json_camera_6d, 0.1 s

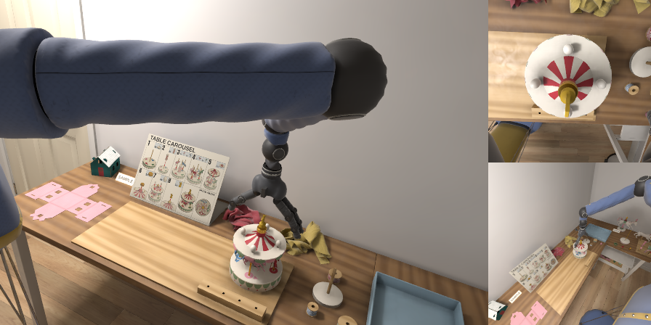R 63 195 1088, -10 89 44, 89 28 -35, 152, tips 0 -119 156, 15 118 160, -15 118 160. Base. Camera 1645, 10 -89 -45
{"arm": {"position": [0.063, 0.195, 1.088], "rotation": [0.437, -0.361, 0.824, 0.894, 0.278, -0.352], "gripper": 0.152, "thumb": [0.000, -0.119, 0.156], "index": [0.015, 0.118, 0.160], "middle": [-0.015, 0.118, 0.160]}, "base": [0.000, 0.000, 0.000]}

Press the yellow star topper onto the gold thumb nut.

{"arm": {"position": [0.059, 0.220, 1.100], "rotation": [0.438, -0.364, 0.822, 0.894, 0.278, -0.352], "gripper": 0.152, "thumb": [0.000, -0.118, 0.157], "index": [0.015, 0.119, 0.160], "middle": [-0.015, 0.119, 0.160]}, "base": [0.000, 0.000, 0.000]}
